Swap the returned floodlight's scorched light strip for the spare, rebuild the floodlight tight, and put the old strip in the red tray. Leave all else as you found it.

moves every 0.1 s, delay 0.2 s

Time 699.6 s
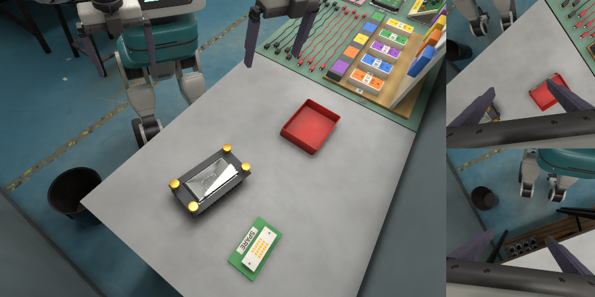C557 R442621391500600500593500537128e369567384 L539602385500600500593500537128e555549457

hold
B499500496
B495500485
B490500471
L498499500 B486501457
B483501446
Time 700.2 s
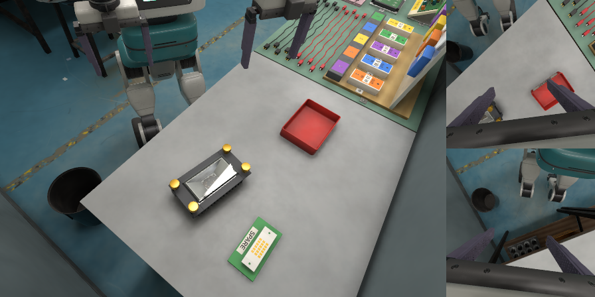C557 R438621393500600500595500533128e364567390 L534602383500600500594500533128e553549454

R499500500 B480501437
B477501432
L499500500 B476501429
B477502428
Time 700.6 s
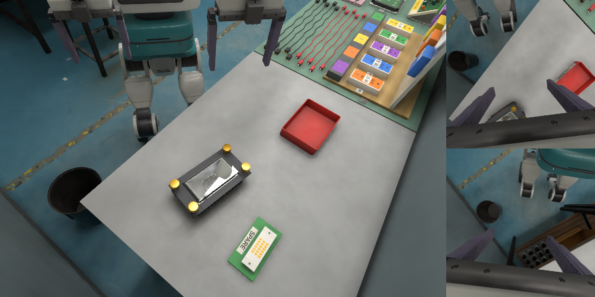C557 R418621405500600500599500515128e345567415 L510602377500600500599500515128e542549443

R500500500 B478502431
B480501438
B483501447
L501500500 B487501458
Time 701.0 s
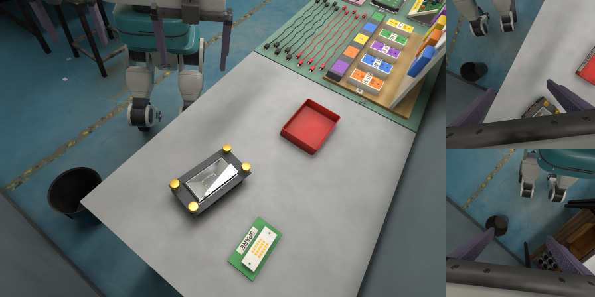C557 R398621424500600500600500491128e330567448 L481602376500600500600500492128e529549433

B491500471
R501500499 B495500486
R501500499 L501500500 B502500497
B512500501
